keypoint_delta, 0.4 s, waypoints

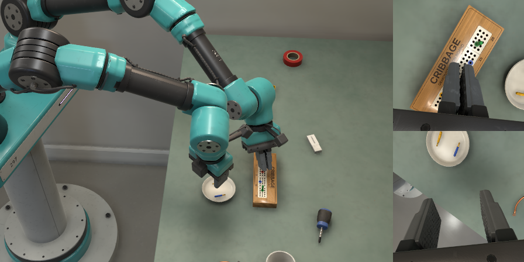R 20 1133 881, 3 98 17, 71 10 -69, 50. L 162 1232 985, 15 86 -48, -96 0 -29, 4. Camera 1297, -1 74 67, 100 1 0

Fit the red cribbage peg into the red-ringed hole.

R500500500 L501506500502499501493500498
